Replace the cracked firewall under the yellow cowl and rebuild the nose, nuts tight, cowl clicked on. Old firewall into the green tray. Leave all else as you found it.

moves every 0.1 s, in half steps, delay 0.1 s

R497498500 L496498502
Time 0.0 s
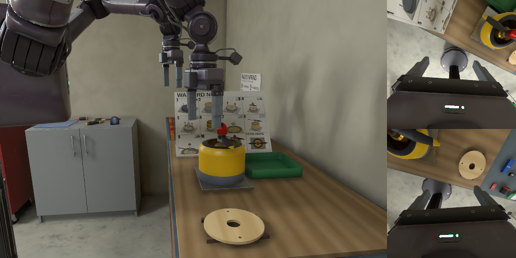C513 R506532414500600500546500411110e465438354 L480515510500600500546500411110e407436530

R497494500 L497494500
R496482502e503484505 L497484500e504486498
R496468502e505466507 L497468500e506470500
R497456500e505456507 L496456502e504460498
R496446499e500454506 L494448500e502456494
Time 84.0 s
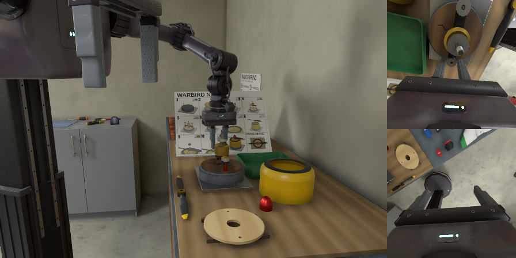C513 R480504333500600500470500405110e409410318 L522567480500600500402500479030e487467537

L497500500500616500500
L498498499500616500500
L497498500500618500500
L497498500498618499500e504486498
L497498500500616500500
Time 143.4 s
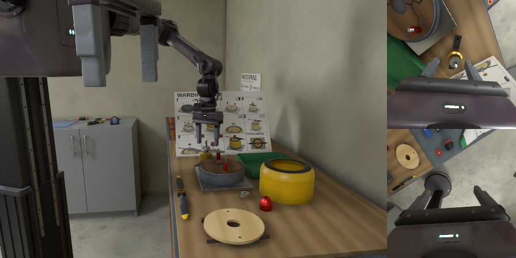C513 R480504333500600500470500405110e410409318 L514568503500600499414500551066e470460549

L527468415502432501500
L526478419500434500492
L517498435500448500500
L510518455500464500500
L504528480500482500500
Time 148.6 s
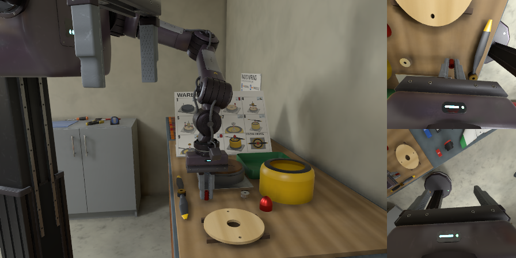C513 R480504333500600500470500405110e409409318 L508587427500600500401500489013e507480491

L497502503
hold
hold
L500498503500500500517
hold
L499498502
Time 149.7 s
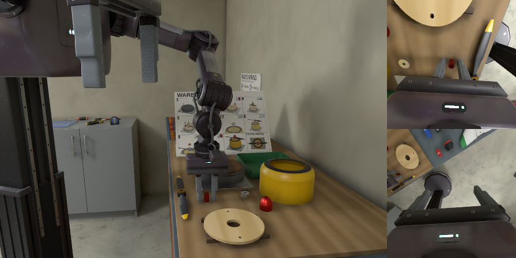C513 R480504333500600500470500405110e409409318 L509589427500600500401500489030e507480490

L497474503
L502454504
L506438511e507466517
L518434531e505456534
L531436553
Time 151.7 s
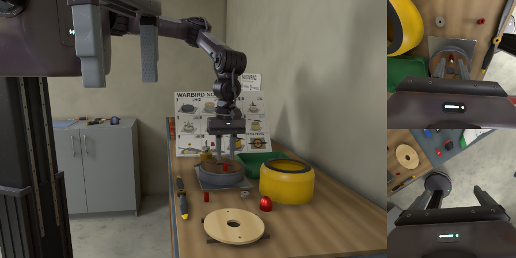C513 R480504333500600500470500405110e409409318 L524568453500600500401500489030e503465516

L496528502
L497526500
L499520502
L499514502
L499506502
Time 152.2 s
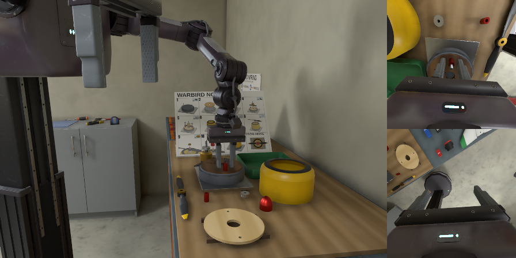C513 R480504333500600500470500405110e409409318 L524575453500600500401500489030e503468514

L497502500
hold
hold
L499498502500500500470
hold
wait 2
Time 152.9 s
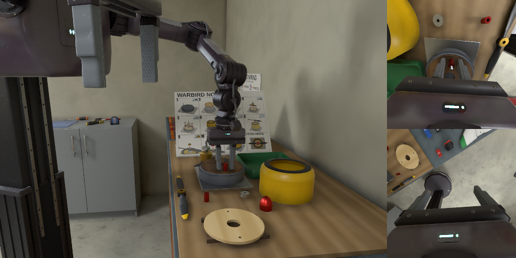C513 R480504333500600500470500405110e409409318 L524576453500600500401500489030e503469514

hold
hold
hold
L497486500
L497468500
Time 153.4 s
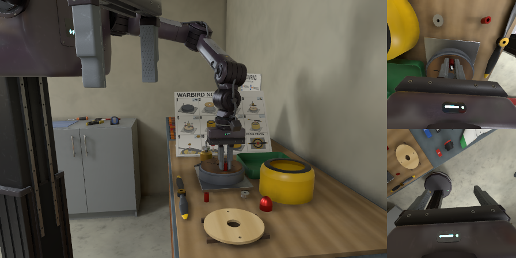C513 R480504333500600500470500405110e409409318 L524576453500600500401500489013e503469514

L499444502
L497424500e499466510
L497408497e502456504
L496410489
L495470464
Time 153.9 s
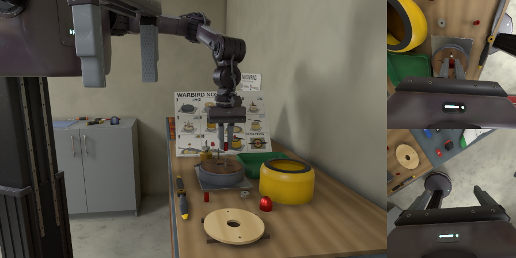C513 R480504333500600500470500405110e409409318 L524559453500600499401500489013e502461517

L493538438
L495572427
L495578427
L492578432
L490576438
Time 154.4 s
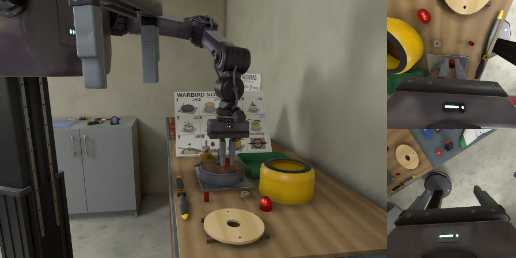C513 R481504333500600500470500405110e410409318 L524567437499600500401499489013e507467502

L491570455e503536436
L495562475e498532453
L499548489
L498536499
L499524504
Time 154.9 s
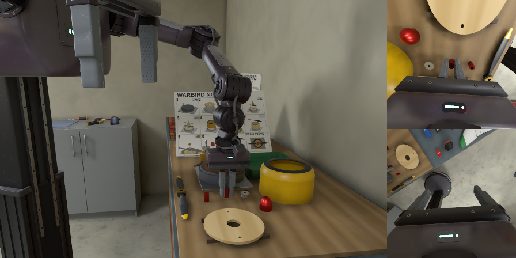C513 R480504333500600500470500405110e409409318 L522586426500600500401500489013e508477488

L499514504
L497506503
hold
hold
hold
L499500502500500500517
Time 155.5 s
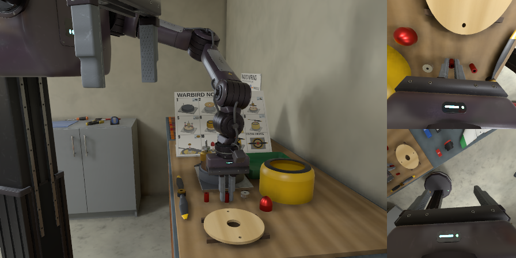C513 R480504333500600500470500405110e409409318 L523589426500600500401500489013e507479487

hold
hold
hold
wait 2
L499496502
L497484503
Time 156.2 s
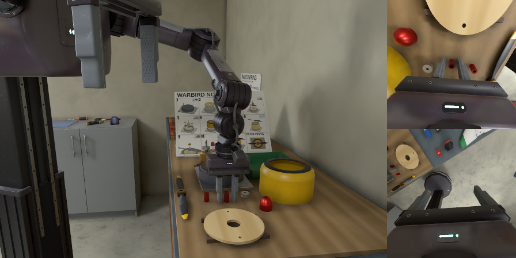C513 R480504333500600500470500405110e409409318 L523589426500600500401500489030e507479487

L497468503
L498444509500504500500
L499428520500516500515
L499430550500544500500e505444549
L499442581500570500529
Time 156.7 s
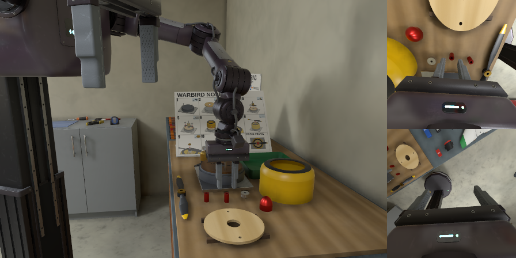C513 R480504333500600500470500405110e409409318 L523578428500600500400500494030e508473492

L497452601500584500500
L496460605502590501522
L497468606502592501500
L497472606500594500500e462460581
L496478605500596500500e456464578
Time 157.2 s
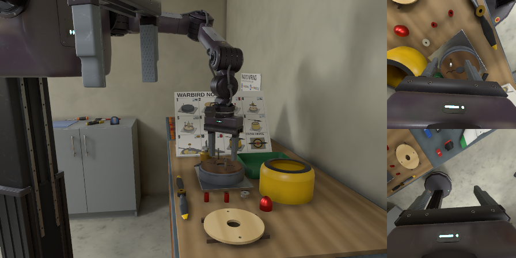C513 R480504333500600500470500405110e409409318 L522565453500600500425500566066e503459515

L497488601500592500503
L497518577502568501500e466510548
Re507502501 L498544548502544501500e483534522
L499548523500522500500e495536506
L499540507e504524493
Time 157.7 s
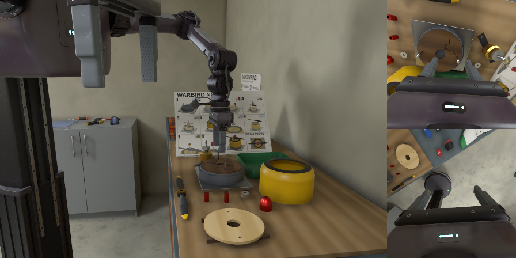C513 R480504333500600500470500405110e409409318 L522567476500600500486500599069e493458531

L497528500e509516487
L497516497e507508492
L496508499
hold
hold
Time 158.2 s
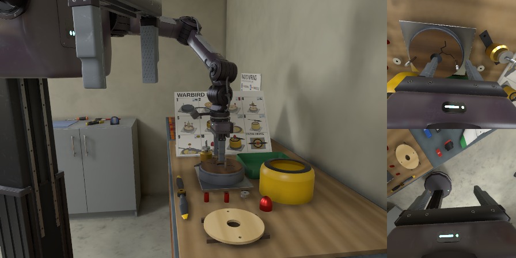C513 R480504333500600500470500405110e409410318 L522574476500600500489500599069e493462531

hold
L500508500
L500516500501502498500
L499518502
L499512502500500500500
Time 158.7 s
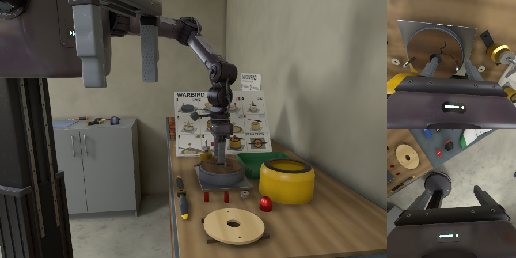C513 R480504333500600500470500405110e409410318 L522576477500600500489500599069e494463530

L497506500
L497502500
hold
hold
L498500499500500500467
hold
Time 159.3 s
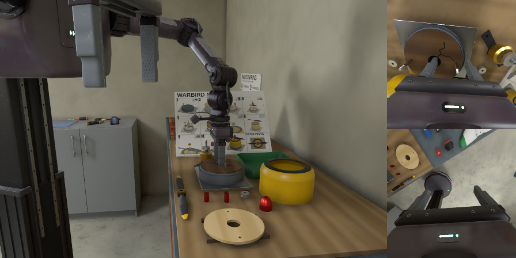C513 R480504333500600500470500405110e409410318 L522578477500600500489500599069e494464529

hold
L499498502
hold
hold
hold
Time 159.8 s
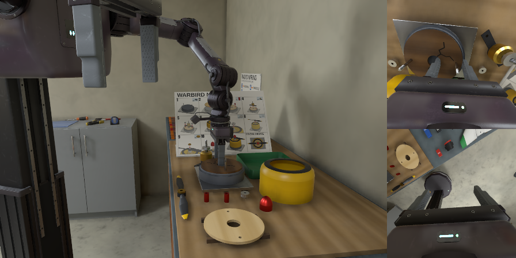C513 R480504333500600500470500405110e409410318 L522579477500600500489500599052e494464529

hold
L497496500
L497486500
L497472500
L497452500
L498432499
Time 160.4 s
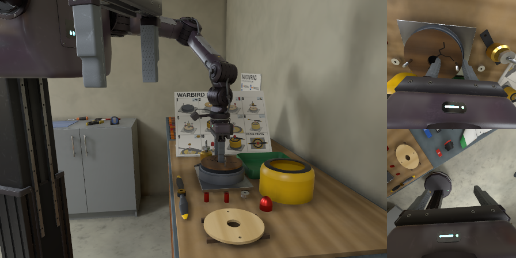C513 R480504333500600500470500405110e409410318 L522574477500600500489500599052e493462530

L498416499
L505410504
L531436516500494500500
L560472528502488501500e511484488
L578506536502486501500
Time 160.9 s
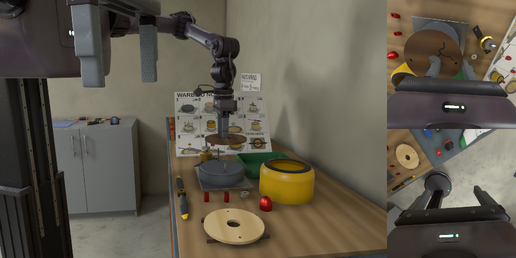C513 R480504333500600500470500405110e409410318 L527556479500600500486500599052e489456535

L585526537500486500500
L584534541500486497500
L582530540500486497500
L579530540501486498500
L578532539501486498500
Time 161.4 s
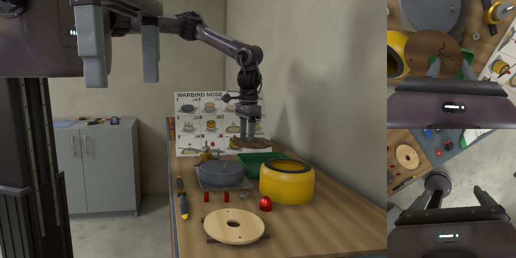C513 R481504333500600500470500405110e409410318 L550563490499600500473500596052e495458528

L572536533500486497500
L559540527500488497500
L534542516
L510542506
L496532502
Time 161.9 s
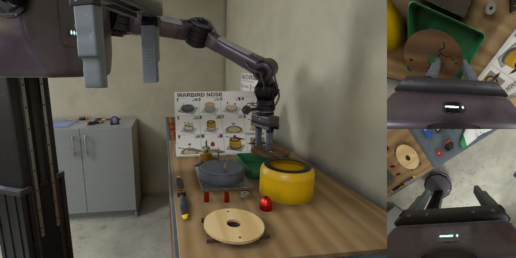C513 R481504333500600500470500405110e409410318 L566574497500600500464500593052e503465515

L494520500
L496508499
hold
hold
hold
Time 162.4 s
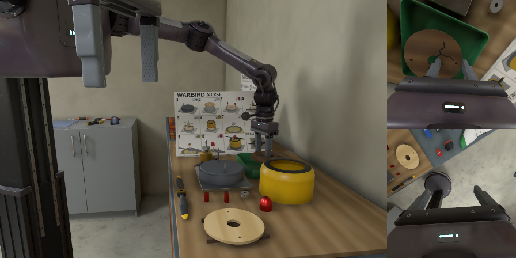C513 R480504333500600500470500405110e409410318 L565578497501600500464500593052e503469513

L497498500
hold
L496502502
L492512506499500502500
L492524506
L495534503
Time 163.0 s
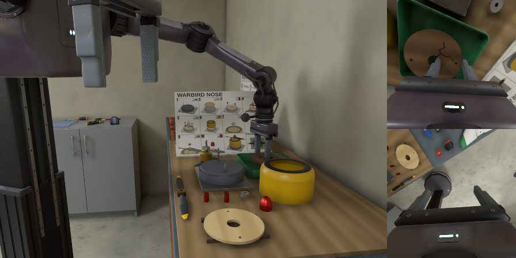C513 R480504333500600500470500405110e409410318 L565581498500600500464500593052e503470513

L496532499
L497524497
L497516500
L497510500
L497506500
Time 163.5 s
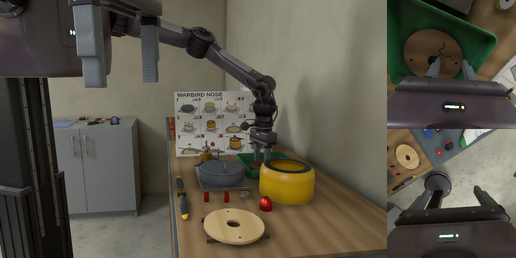C513 R480504333500600500470500405110e409410318 L565588498500600500464500593052e504475509

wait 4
L496498499
hold
L496496499
hold
hold
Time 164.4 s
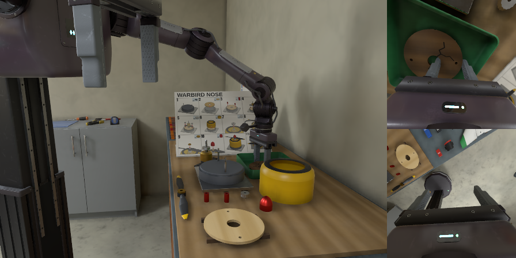C513 R480504333500600500470500405110e409410318 L565589498500600500464500593052e504476509

hold
L497498500500500500512
hold
L494498500
hold
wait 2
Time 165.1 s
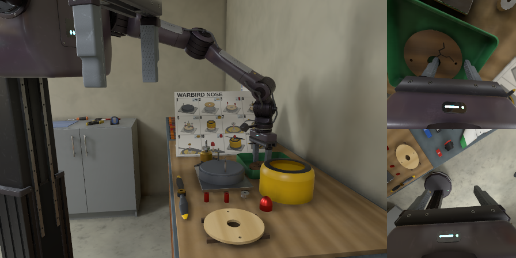C513 R480504333500600500470500405110e409410318 L564589498499600500464500593064e504476509

L497490500
L497478500
L497458497
L495438496e498456517
L487428481
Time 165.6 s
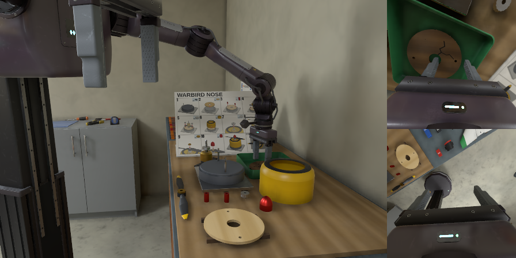C513 R480504333500600500470500405110e409410318 L565584497500600500464500593064e503472511

L473436452500504500500
L461450426500506500500
L457464412500508500500
L455474408502508501503
L455480408500508500500
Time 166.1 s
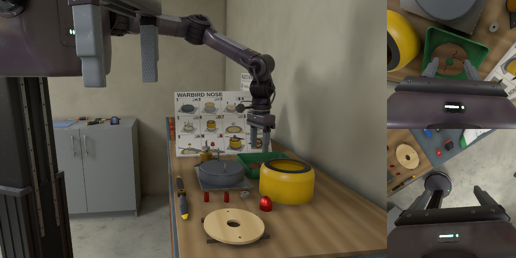C513 R480504333500600500470500405110e409409318 L558569483500600500468500595064e502462517

L454484407500508500500
L453490408499508502500
L453496408499508502500e519504453
L454500407500508500500e520500443
L454504407500508500500
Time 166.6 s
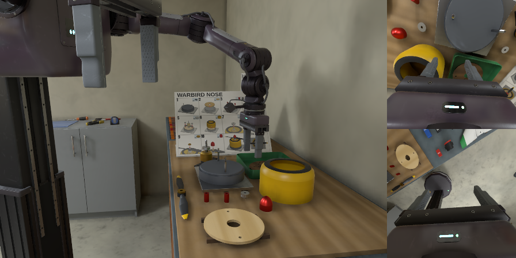C513 R480504333500600500470500405110e409410318 L546566457500600500475500597067e506462510

L454510407500508500500
L453512408500508500500
L454512410500508500500
L454512410500508500500
L453514411499508502500
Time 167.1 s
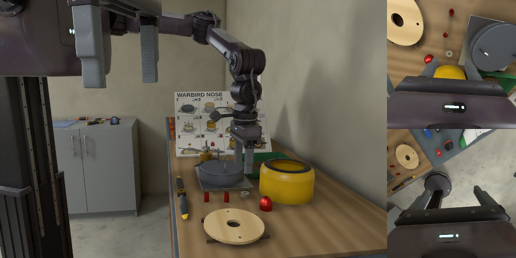C513 R480504333500600500470500405110e409409318 L534569431500600501483499598067e510465492

L454514410497508500500
L456514411498508499500
L461518423500508500500e489516421
L470530443500506500500e486520434
L482538466e485526453
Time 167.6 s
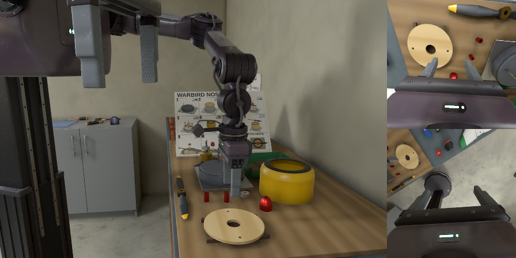C513 R480504333500600500470500405110e409409318 L522573407499600500490500600067e509470471

L491536489e490522472
L497528503
L499520504
L500512503
L499504502
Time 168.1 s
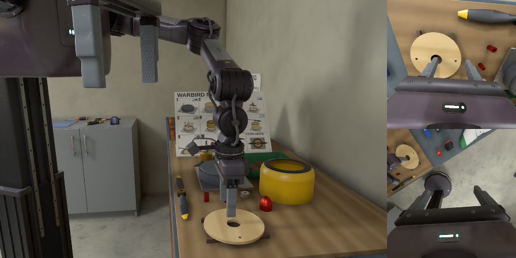C513 R480504333500600500470500405110e409409318 L520582402499600500491500600067e506475465

hold
hold
hold
L499498504
hold
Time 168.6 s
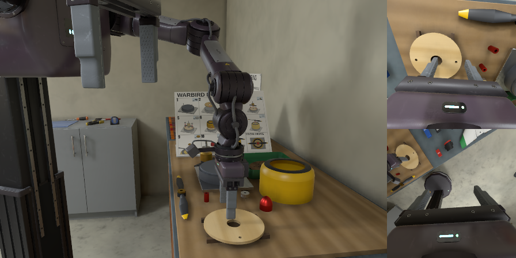C513 R480504333500600500470500405110e409409318 L520583402499600500491500600067e506476465

L500498506
hold
L499500504
hold
hold
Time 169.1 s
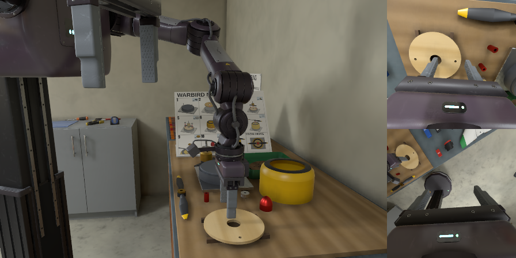C513 R480504333500600500470500405110e409409318 L520583403500600500491500600067e506476465

L500504503498498499500
L503510503498496499500
L504512501500496500500
L502510501500496500500
L500510503
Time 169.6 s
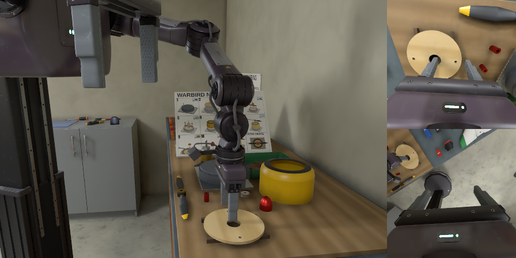C513 R480504333500600500470500405110e409409318 L521585402500600500489500599067e506477464

L499508504
L497506503
hold
hold
L499498502498500499469
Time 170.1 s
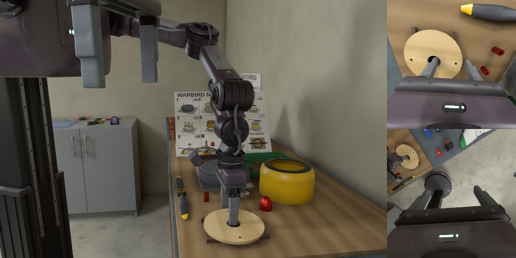C513 R480504333500600500470500405110e409409318 L521587403500600500488500599067e505479464

hold
hold
hold
hold
hold
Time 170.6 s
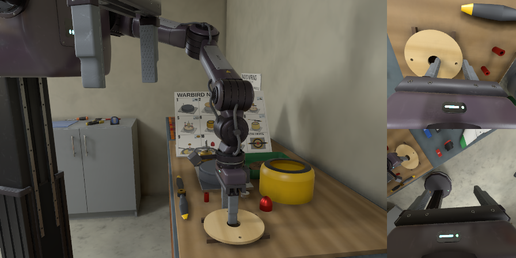C513 R480504333500600500470500405110e409409318 L521587402500600499488501599053e505479464

L497496503
L499484504
L501468508
L500454527500500500500
L498446548
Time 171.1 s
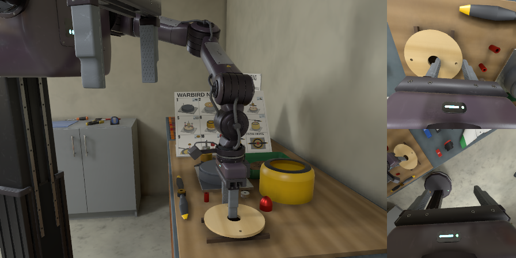C513 R480504333500600500470500405110e409409318 L521583404500600499488501599052e506477466

L498448575
L500456595
L500460603
L500462603502502501500
L500464603e489464591
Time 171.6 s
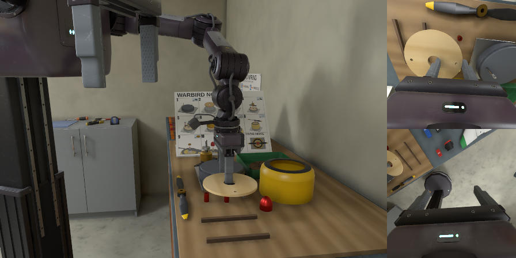C513 R480504333500600500470500405110e409409318 L522570426501600499488501599052e510468489

L499466602
L499468602
L500470603
L502472605
L500474606
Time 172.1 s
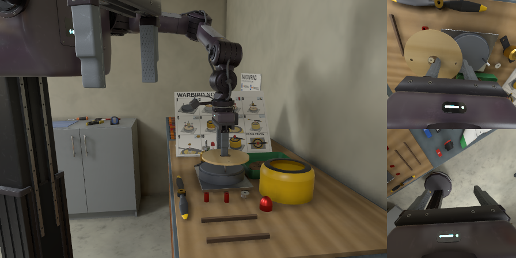C513 R480504333500600500470500405110e409409318 L522562454500600500489500599052e503460515

L498478599
L499486587
L500508561500500500500e473498535
L499528531e492502509
L501530511
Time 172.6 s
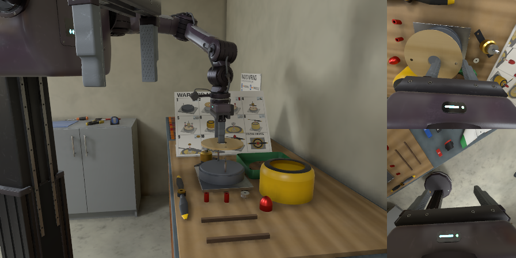C513 R480503333500600500470500405110e409409318 L522560477500600500489500599052e490457534

L499522502
L498514499
L496510499
L496506502
hold
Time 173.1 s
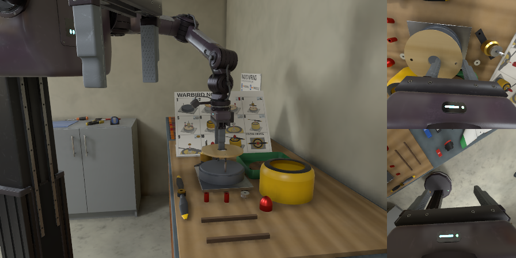C513 R480504333500600500470500405110e409409318 L522565477500600500489500599052e491459534

hold
hold
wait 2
L497498495
hold
hold
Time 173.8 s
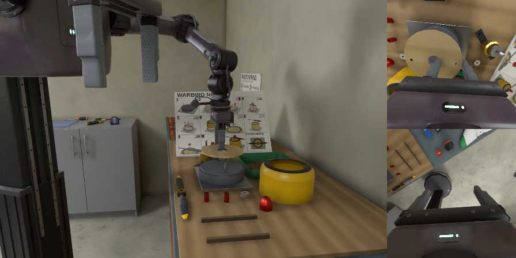C513 R480504333500600500470500405110e409409318 L522566477500600500489500599052e491459533

hold
L496498502
L495500503
L496504502
L497508500
L499510502
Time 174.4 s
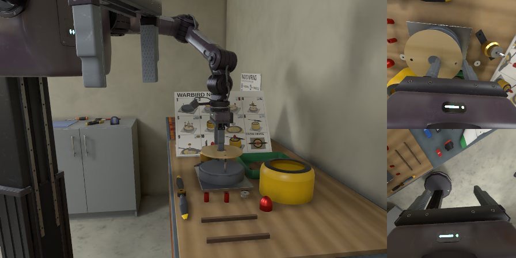C513 R480504333500600500470500405110e409409318 L522566477500600500489500599052e491459533

L499512502
L497514500
L497514500
hold
L499502502
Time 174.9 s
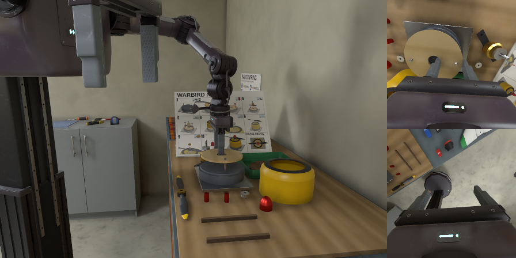C513 R480504333500600500470500405110e409409318 L522570477500600500489500599052e492461532

L499500502
hold
L497498500
L496498499
hold
L497498497
L498498499
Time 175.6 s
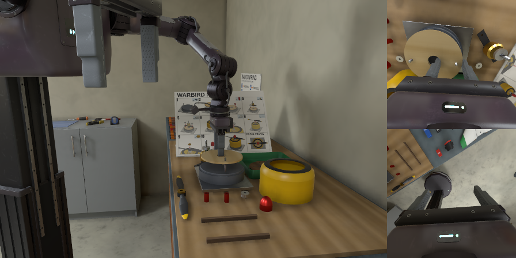C513 R480504333500600500470500405110e409409318 L522570477500600500489500599052e492461532

hold
L499498502
hold
L499500502
L497504500
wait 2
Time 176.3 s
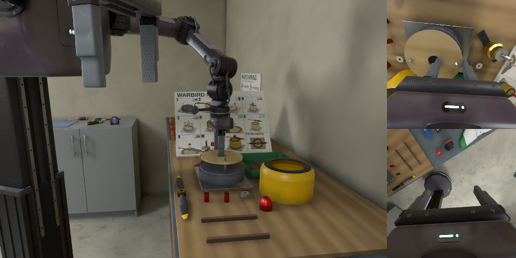C513 R480504333500600500470500405110e409409318 L522571477500600500489500599052e492461532

hold
hold
L497508500
L497520500
L497526500
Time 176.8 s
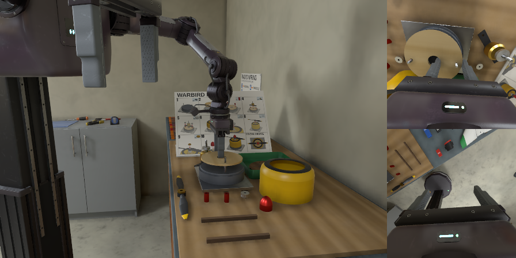C513 R480504333500600500470500405110e409409318 L522573477500600500489500599052e492462532

L497528500
L497522500500500500500
L497512500
L497504500
hold
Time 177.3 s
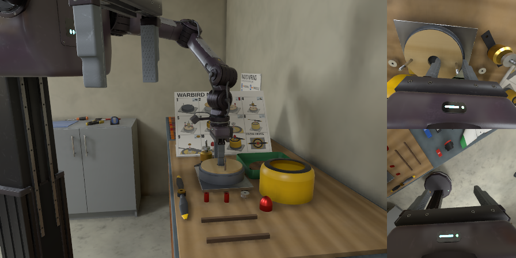C513 R480504333500600500470500405110e409409318 L522578477500600500489500599052e493464530

hold
hold
L499500502500500500517
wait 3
L498500499
hold
